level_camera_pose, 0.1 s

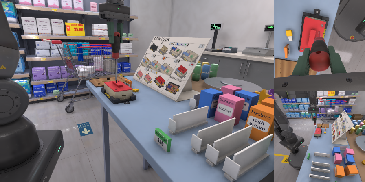R -81 19 640, 1 100 -1, -69 0 -73, 31. Base. Camera 266, 1 33 94, 100 -3 0
R480505410501600499431500427031 B500500500

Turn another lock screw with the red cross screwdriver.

R480507408502600499446500416000
